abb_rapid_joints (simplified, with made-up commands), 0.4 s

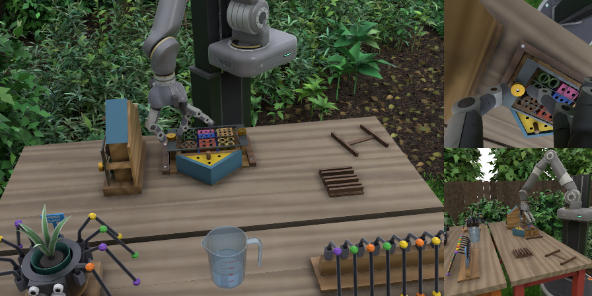R joints 83 25 8 121 -16 40 -161, 174 -438 106, 0 0 -100, 17 99 0, 34, tips 0 -30 176, 30 121 160, 0 27 178, -30 124 157. Torso joints 764. Base. Camera 1219 -1091 863, -64 53 -56, 65 76 -4
MoveAbsJ [82.7,24.6,8.2,121.2,-16.1,39.8,-161.0], v10, fine, tool0;
g_MoveTo 34.1;
Set_thumb [0.0,-30.2,176.2];
Set_index [30.3,120.9,160.4];
Set_middle [0.0,27.2,178.1];
Set_ring [-30.3,124.4,157.0];
Set_torso [763.5];
Set_base [0.0,0.0,0.0];

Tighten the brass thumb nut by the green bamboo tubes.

MoveAbsJ [81.9,24.9,7.6,120.7,-16.8,40.6,-160.0], v10, fine, tool0;
g_MoveTo 22.0;
Set_thumb [0.0,-25.0,175.2];
Set_index [30.3,125.3,156.0];
Set_middle [0.0,21.4,177.1];
Set_ring [-30.3,124.3,157.5];
